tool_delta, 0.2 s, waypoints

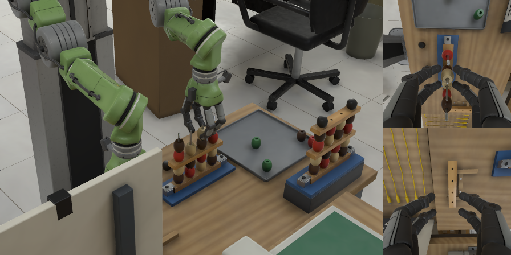R -113 889 989, 0 100 0, 74 0 68, 45, tips 18 -30 147, 18 31 146, -18 31 146, -18 -31 146. L 50 861 1249, 0 100 0, 68 0 -74, 22, tips 19 19 147, 18 -19 147, -18 -19 146, -18 19 147. Base. Camera 1019, 1 57 82, 100 -3 0

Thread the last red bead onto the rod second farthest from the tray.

R500500500500500500501i500500500m500500500r500500500 L503501475500500499500t500500500i500500500m500500500r500500500 B500500500
